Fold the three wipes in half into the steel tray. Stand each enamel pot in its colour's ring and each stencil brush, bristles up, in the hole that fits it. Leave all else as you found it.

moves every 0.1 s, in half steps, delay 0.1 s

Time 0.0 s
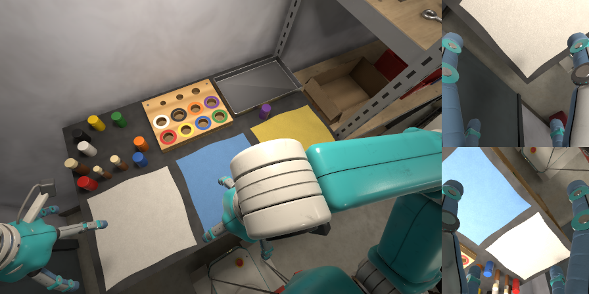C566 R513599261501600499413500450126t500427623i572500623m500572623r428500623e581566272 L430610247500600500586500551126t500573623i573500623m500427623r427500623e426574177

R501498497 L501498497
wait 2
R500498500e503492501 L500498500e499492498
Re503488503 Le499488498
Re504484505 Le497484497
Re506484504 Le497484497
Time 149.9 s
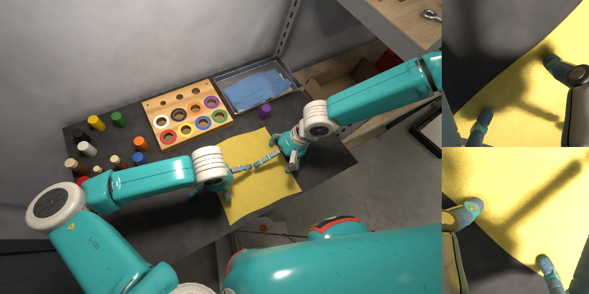C566 R554660313485599493458500591086t500449623i601500603m500548623r402500606e607550308 L504659291514599509458498591080t500546626i601500603m500453623r402500607e429609262

Rt500505502m500496500
Rt500508500m500493500
R499506498t500505499m500497502
R499504498t500514499m500496500 L502506495t500490500
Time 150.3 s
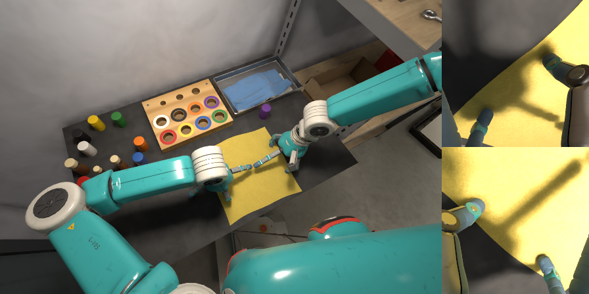C566 R554660313485599492457501590084t500451625i601500603m500548623r402500606e607550308 L504659291514599509458498591079t500546626i601500603m500453623r402500607e429609262

Rt500508501m500499500
Rm500496500
Rt500505499m500493500 Lt500490500
R500506500t500503498m500497501
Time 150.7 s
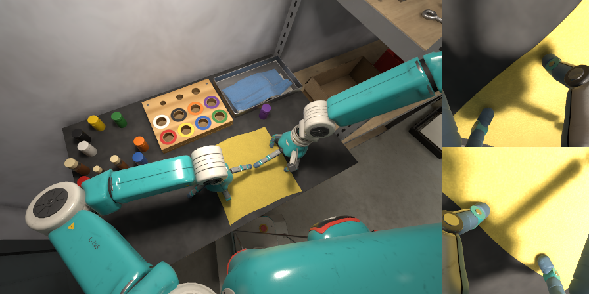C566 R554659312485599492457501590077t500456625i601500603m500546624r402500606e607550308 L504659291514599509458497591077t500545626i601500603m500454623r402500607e429609262

Rt500513498m500497501
Rt500504502m500499500 Lt500490500
R501504497500500500500t500506502m500493500 L504504492
Rt500504500m500493500 Lt500490500
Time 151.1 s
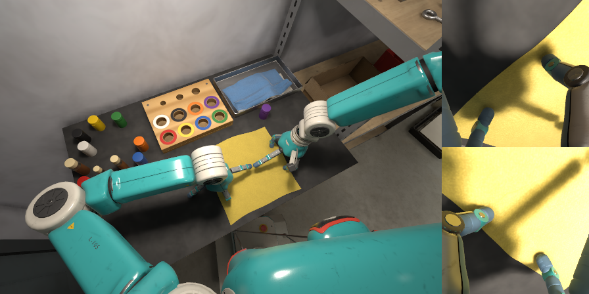C566 R554659313485599493458500591069t500462624i601500603m500545624r402500606e607550307 L504659291514599510458497591076t500545627i601500603m500455623r402500607e429609262

Rt500502498 Lt500489500
Rt500508500m500498500 L502506493
R500498500500500500500t500506502m500498500 L500498500500500500500t500489500
hold
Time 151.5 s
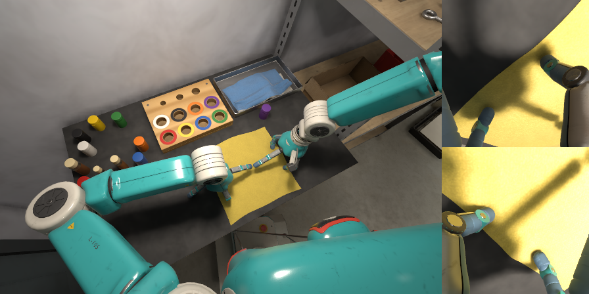C566 R554659312485599492458501591063t500464625i601500603m500540624r402500606e607550308 L504659291514599510458497591073t500542627i601500603m500455623r402500607e429609262

Lt500489499
Lt500490499
Lt500490499
Lt500491499
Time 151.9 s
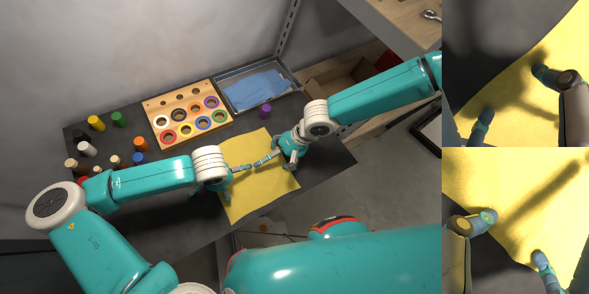C566 R554659312485599492458501591059t500466626i601500603m500538624r402500606e607550308 L504659291514599510458497591060t500529627i601500603m500455623r402500607e429609262

Lt500491498
Lt500490498
Lt500493498m500497500
Lt500504499m500495500
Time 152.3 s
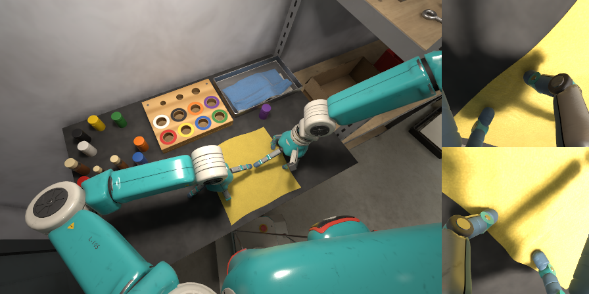C566 R554659312485599492458501591059t500466626i601500603m500538624r402500606e607550308 L504659291514599509458498591049t500518625i601500603m500455623r402500607e429609262

Lt500504499
Lt500505499
Lt500507500
Lt500508501
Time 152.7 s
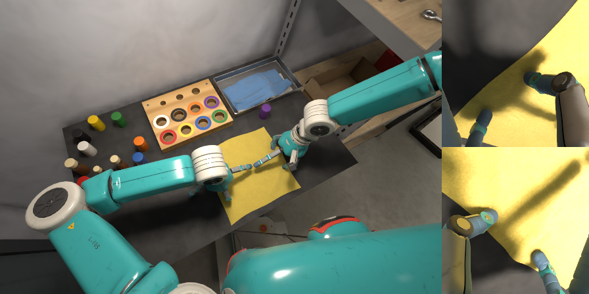C566 R554659312485599492458501591059t500466626i601500603m500538624r402500606e607550308 L504659291514599509458498591057t500522623i601500603m500451623r402500607e429609262

Lt500509501
Lt500509500
Lt500508500
Lt500509500
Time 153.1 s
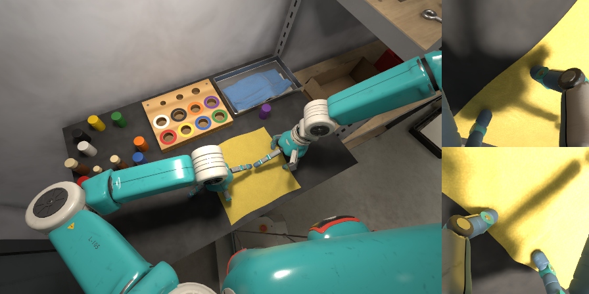C566 R554659312485599492458501591059t500466626i601500603m500538624r402500606e608550308 L504659291514599509458498591069t500533624i601500603m500451623r402500607e429609262

Lt500509500
Lt500509499
Lt500509499
Lt500507499
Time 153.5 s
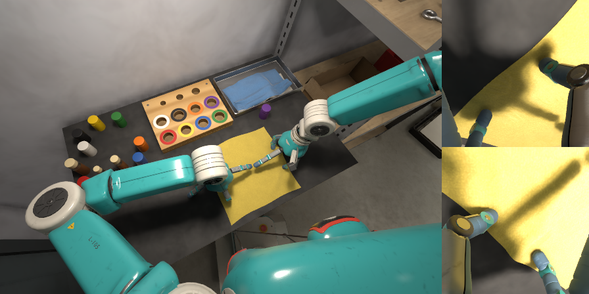C566 R554659312485599492458501591059t500466626i601500603m500538624r402500606e608550308 L504659291514599509458498591079t500543624i601500603m500451623r402500607e429609262

hold
hold
Lt500501500
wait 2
Rt500502499m500502500
Rt500496498m500507500
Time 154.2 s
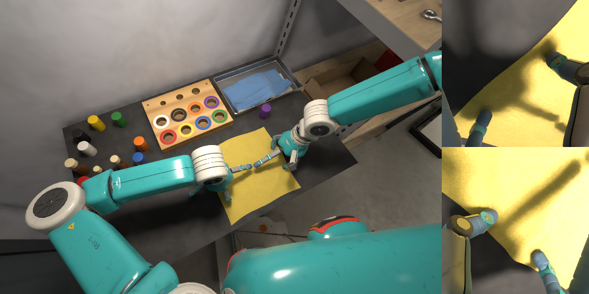C566 R554659312485599492458501591059t500466626i601500603m500538624r402500606e608550308 L504659291514599509458498591085t500549623i601500603m500451623r402500607e429609262

hold
Rt500494499m500507500
Rt500492499m500506499
R501498497t500491499m500506499
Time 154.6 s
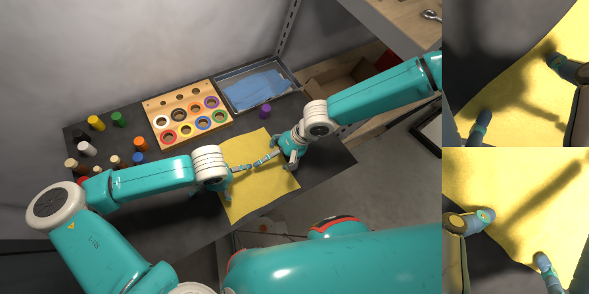C566 R554659313485599492458501591071t500461624i601500603m500545624r402500606e607550308 L504659291514599509458498591085t500549623i601500603m500451623r402500607e429609262

Rt500491499
Rt500492499
Rm500501500
hold
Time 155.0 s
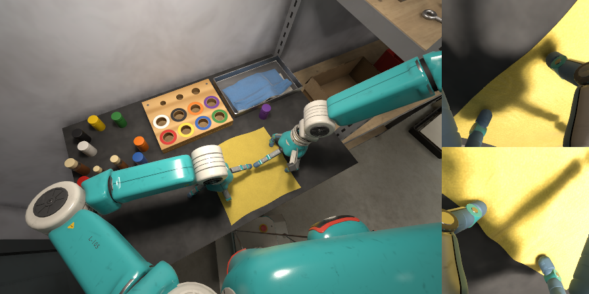C566 R554660313485599492458501591085t500451623i601500603m500549623r402500606e607550308 L504659291514599509458498591085t500549623i601500603m500451623r402500607e429609262

hold
Ri498500502 L500498496i498500502
R498496501 L499498492497502499500
R497496503503500501500 L500498489
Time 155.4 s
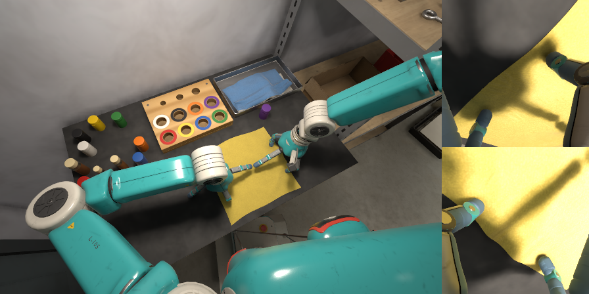C566 R554659313485599492458501591086t500450623i600500605m500549623r402500606e607550308 L504659291515599508458498591085t500549623i600500605m500451623r402500607e429609262

Ri498500501 L500498489497502499500i498500501
Li499500501
L499498498499500498500
hold
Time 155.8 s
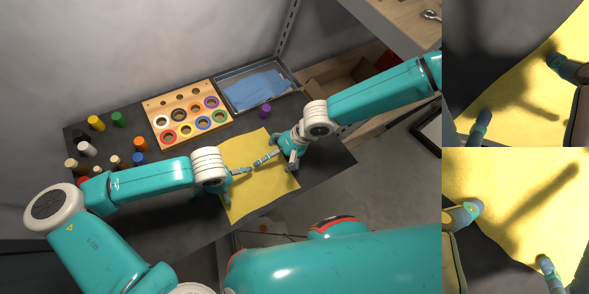C566 R554659313485599493458500591086t500450623i595500608m500549623r402500606e607550307 L504659289516598507459500591085t500549623i599500606m500451623r402500607e428609261

hold
hold
R499500498
R499502498 L502500499
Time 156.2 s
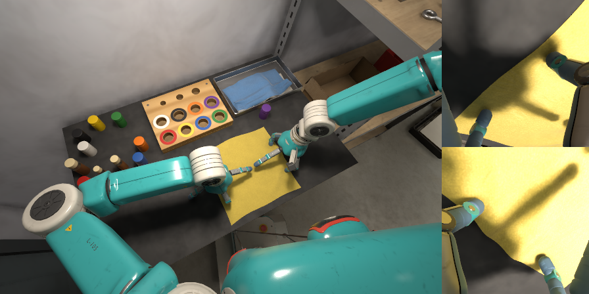C566 R554659313484599493458499591086t500450623i595500609m500549623r402500606e607550307 L504659289516598507459500591085t500549623i598500606m500451623r402500607e428609261

R499502498 L502502499
R500502500 L501502497
L501504497i498500501
R499502498
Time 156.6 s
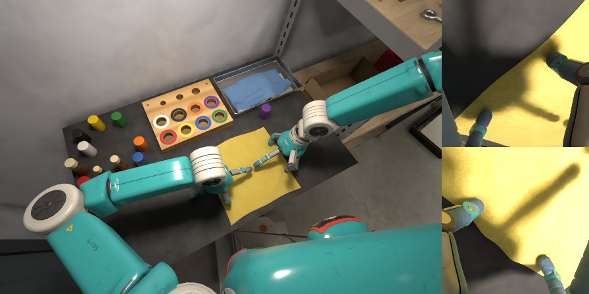C566 R554660313485599493458500591086t500450623i595500609m500549623r402500606e607550308 L504660289516598507459500591085t500550623i598500606m500451623r402500607e428609261

L500502500i497500502m500499501
Li497500502m500498501
Li499500501m500499501
Li501500499
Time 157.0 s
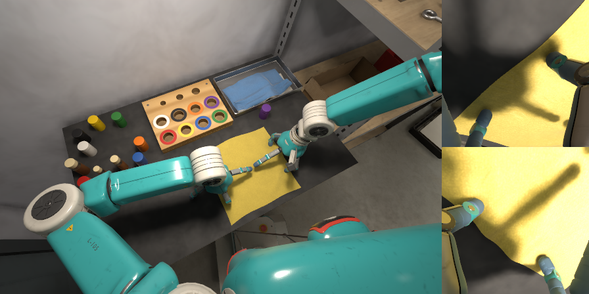C566 R554660313485599493458500591086t500450623i595500609m500549623r402500606e607550308 L504659290516599507459500591085t500549623i596500608m500451623r402500607e429609261

Li504500497
Li504500497m500498500
Li504500496
Li499500500
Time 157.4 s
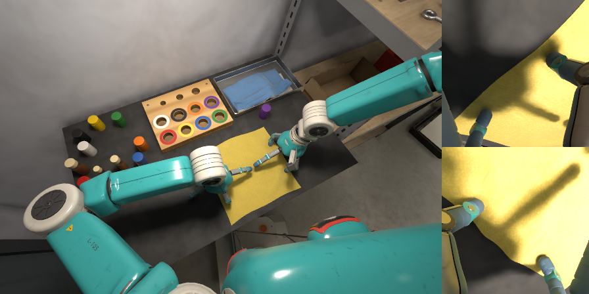C566 R554660313485599493458500591086t500450623i595500609m500549623r402500606e607550308 L504660290516598507459500591085t500549623i600500604m500450623r402500607e428609261

R499502498500502500500 L501502497i499500501m500498500
Li502500498
hold
Li502500498m500497501
